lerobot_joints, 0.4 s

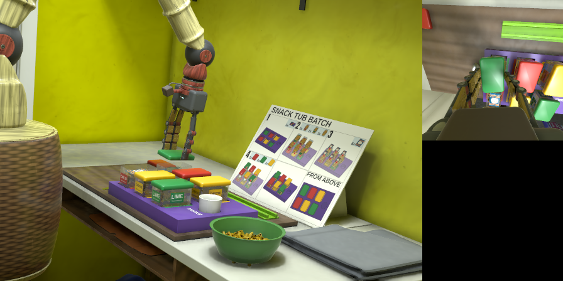R joints 0 20 32 91 10 42 -16, 573 33 922, -8 12 -99, 13 -98 -13, 59. Torso joints 262. Base. Camera -464 -1613 1314, 56 81 -18, 83 -56 9
{"j1.pos": 0.1, "j2.pos": 20.4, "j3.pos": 32.0, "j4.pos": 90.9, "j5.pos": 10.3, "j6.pos": 41.7, "j7.pos": -15.7, "grip.pos": 45, "t1.pos": 262.2, "forward.pos": 0.0, "left.pos": 0.0, "turn_left.pos": 0.0}

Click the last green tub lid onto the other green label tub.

{"j1.pos": 1.8, "j2.pos": 19.9, "j3.pos": 32.1, "j4.pos": 91.7, "j5.pos": 10.3, "j6.pos": 41.3, "j7.pos": -10.7, "grip.pos": 35, "t1.pos": 262.2, "forward.pos": 0.0, "left.pos": 0.0, "turn_left.pos": 0.0}
